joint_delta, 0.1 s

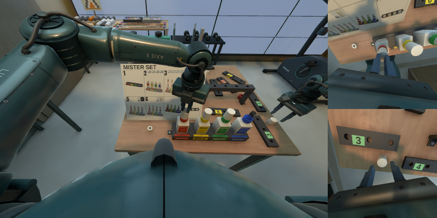R joints 80 67 -101 53 -80 72 -124, 457 -597 76, 1 1 -100, 94 33 1, 44. L joints 101 0 -100 88 -79 80 60, 397 -87 203, 2 -1 -100, -44 -90 0, 12. Torso joints 385. Base. Head 0 50. Camera 103 1 549, 64 0 -76, 0 -100 0

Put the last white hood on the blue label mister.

R503504500506498501502500 L512503509505511510501500 T499 B500500500 E500500
